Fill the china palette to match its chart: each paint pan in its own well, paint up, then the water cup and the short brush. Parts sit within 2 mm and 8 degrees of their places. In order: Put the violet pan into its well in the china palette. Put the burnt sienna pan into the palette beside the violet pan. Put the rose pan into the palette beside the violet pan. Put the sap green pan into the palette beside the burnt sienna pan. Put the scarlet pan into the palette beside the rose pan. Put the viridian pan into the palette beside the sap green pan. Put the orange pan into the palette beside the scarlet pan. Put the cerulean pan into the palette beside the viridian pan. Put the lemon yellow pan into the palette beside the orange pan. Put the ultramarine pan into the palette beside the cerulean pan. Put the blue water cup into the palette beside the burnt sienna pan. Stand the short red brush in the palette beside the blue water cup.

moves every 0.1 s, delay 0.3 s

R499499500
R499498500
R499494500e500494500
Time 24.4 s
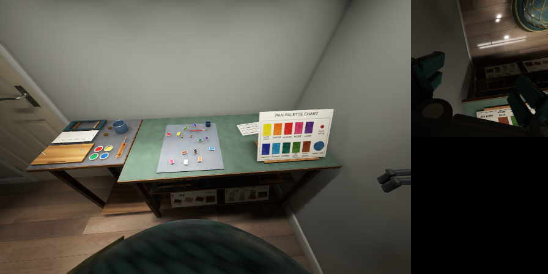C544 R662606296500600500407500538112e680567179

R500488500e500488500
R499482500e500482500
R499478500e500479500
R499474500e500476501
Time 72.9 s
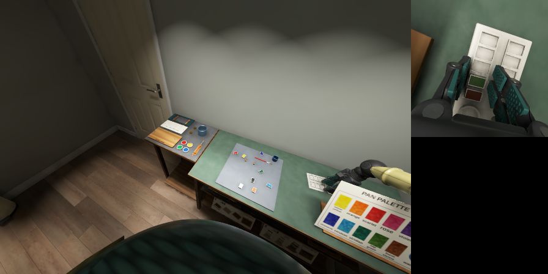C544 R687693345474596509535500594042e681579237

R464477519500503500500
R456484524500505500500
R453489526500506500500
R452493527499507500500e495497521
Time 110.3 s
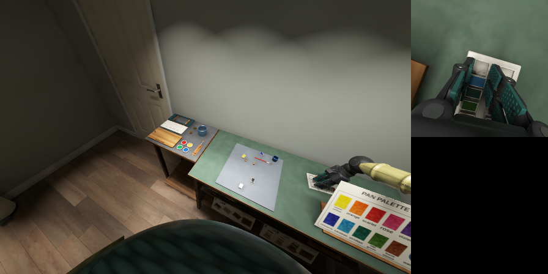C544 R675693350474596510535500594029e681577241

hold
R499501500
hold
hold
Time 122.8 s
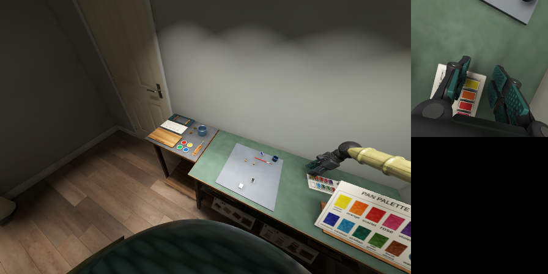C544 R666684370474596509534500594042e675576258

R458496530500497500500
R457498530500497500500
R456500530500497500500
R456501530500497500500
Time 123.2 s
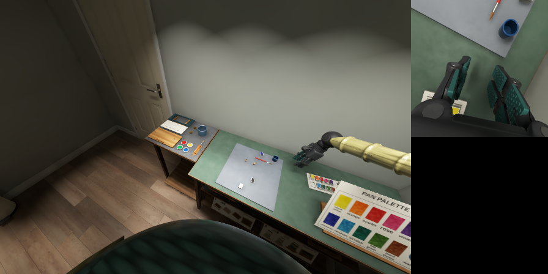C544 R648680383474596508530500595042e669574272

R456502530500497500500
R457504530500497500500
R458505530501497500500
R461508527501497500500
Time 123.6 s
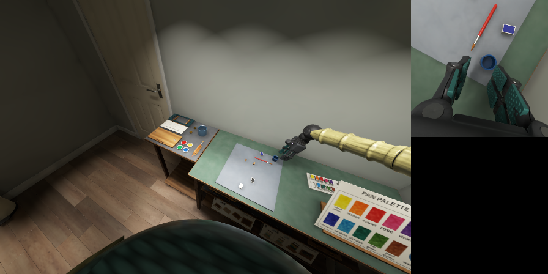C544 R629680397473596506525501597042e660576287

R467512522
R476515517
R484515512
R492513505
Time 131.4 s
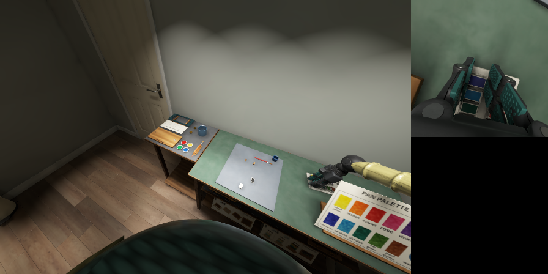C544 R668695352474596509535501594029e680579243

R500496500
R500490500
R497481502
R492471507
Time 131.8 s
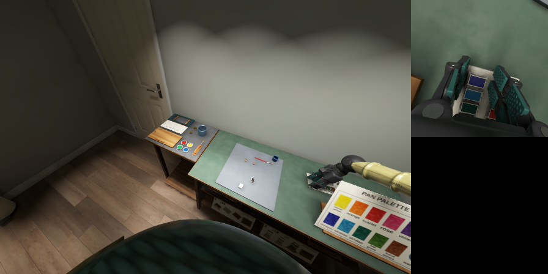C544 R668694352474596509535501594044e680579243

R484467517
R473471528
R466479536500500500500
R463487540
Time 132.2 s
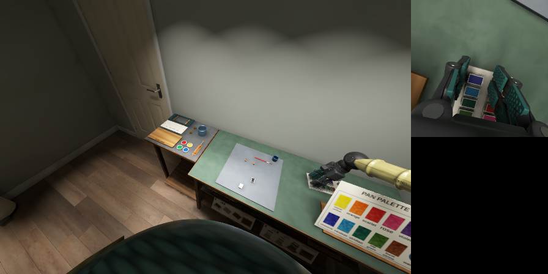C544 R666685355474596509535500594044e680574243

R462493541
R462497541
R461499542
R462502542
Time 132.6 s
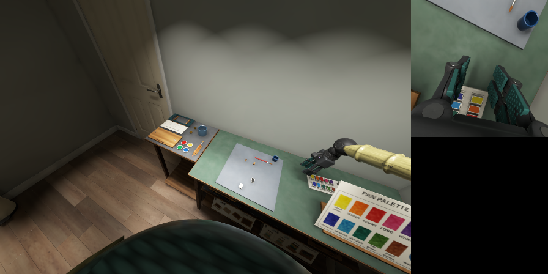C544 R652677370474596509535501594044e675571258

R463505539
R466508535
R472511530
R479515522
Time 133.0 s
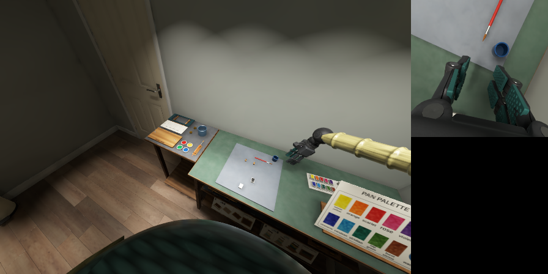C544 R634678390474596509535501594044e666573277

R487516513
R495512506
R499507502
hold
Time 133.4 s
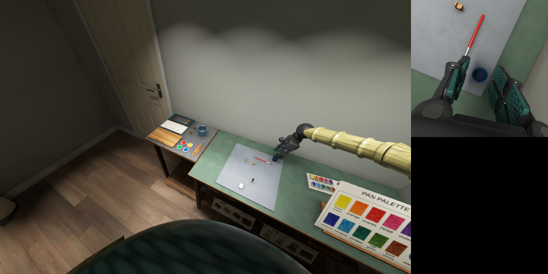C544 R625683400474596509535501594044e659577288

hold
hold
R501501499500500500505
R502503499
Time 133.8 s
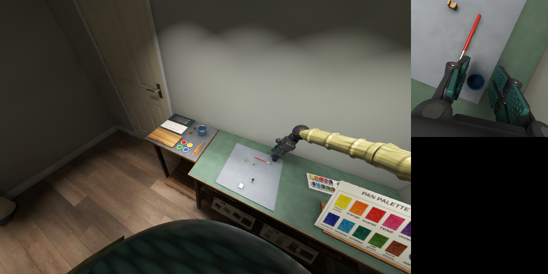C544 R624686401474596509535500594044e658579289

R501506499
R501508500
R500510500
R500510500
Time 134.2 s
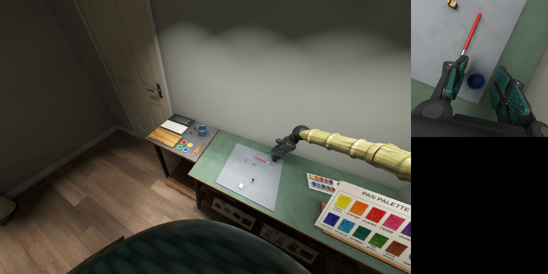C544 R625687401474596509535500594049e659580289

R500509500
R500506500
R499503500
hold
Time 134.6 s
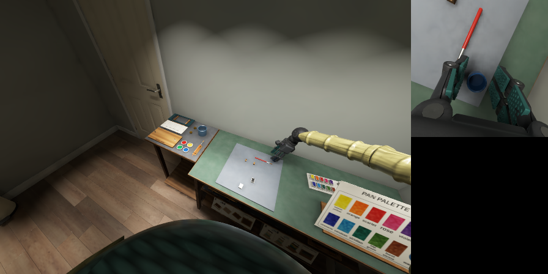C544 R625691401474596509535501594049e658582289

hold
hold
R499499500500500500481
hold
hold
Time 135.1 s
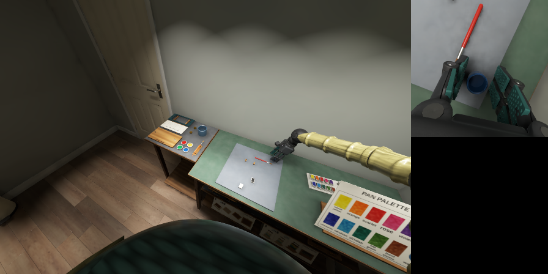C544 R625692401474596509535500594049e658583290

hold
R500498500
R500493500500500500494
R501484498
R504475496
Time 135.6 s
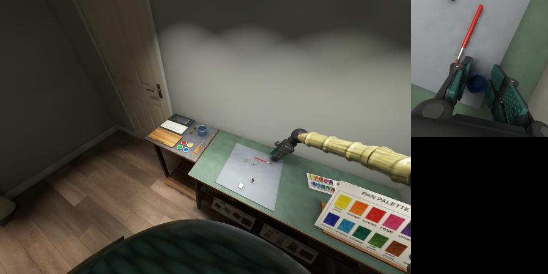C544 R625692401474596509535501594035e658582290

R514471489
R526473480
R536479472
R542485468
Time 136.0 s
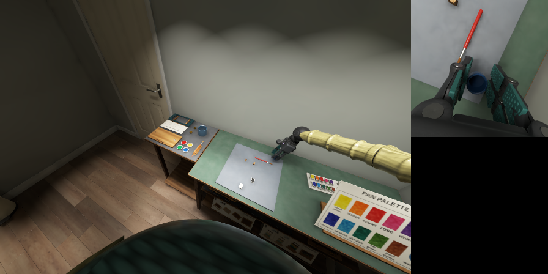C544 R627684399474596510535500594035e661577285

R544491466
R544494466
R543496466
R544499465
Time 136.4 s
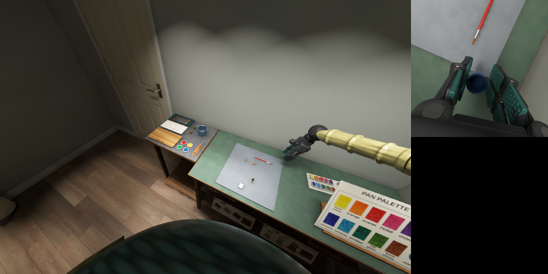C544 R643676387474596510535500594035e670573270

R545500465
R544500466
R544500466
R543501466
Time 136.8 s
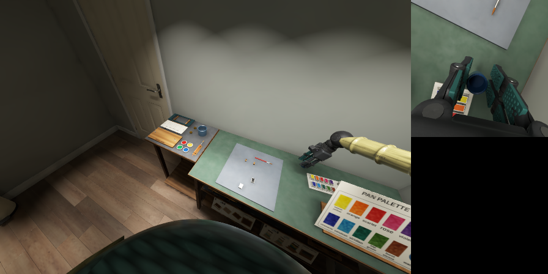C544 R662675372473596510535500594035e677573254

R543503466500500499500
R544505466
R541508468
R538512470
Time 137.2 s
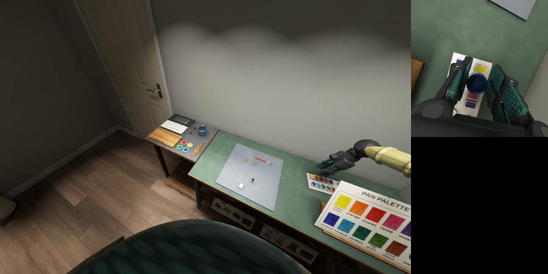C544 R681676357473596509535500594035e681573241

R531516476
R521518484
R512517491
R505513496
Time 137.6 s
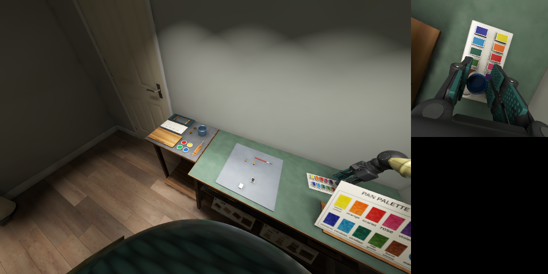C544 R699680343474596509535500594035e682576233

R500507499
R499502500
hold
hold
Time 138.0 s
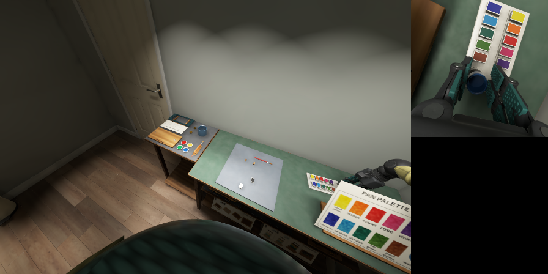C544 R704687340474596509535500594035e682579233

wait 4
R499500500
R498502500
R498504500
R498505500
R499504500
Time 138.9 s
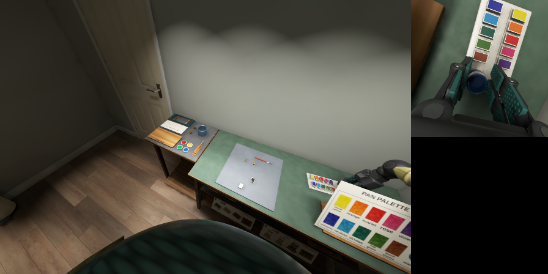C544 R704688340474596509535500594035e682579233

R499503500
R499503500
R499503500
R499503500
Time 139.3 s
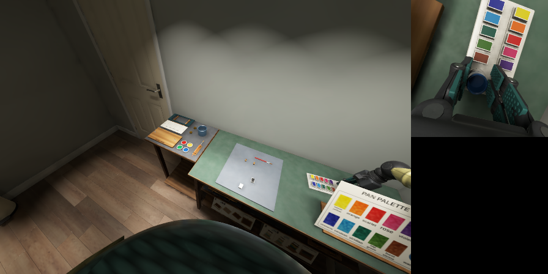C544 R703690340474596509535500594035e682580234

R499502500
R499502500
R499501500
hold
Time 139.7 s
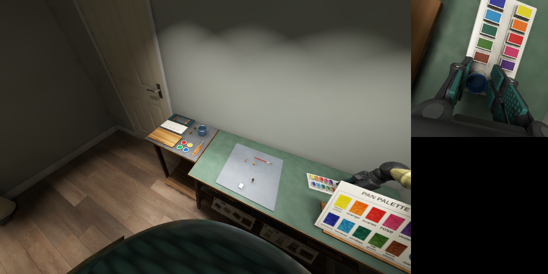C544 R703692340474596509535500594035e682581234

hold
R499501500500500500513
hold
hold
hold
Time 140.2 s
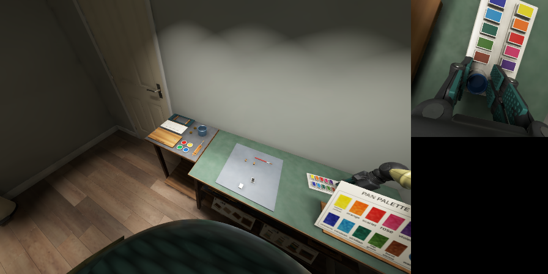C544 R703692340474596509535500594035e682581234

R499495500
R499489500
R497482501
R493474503
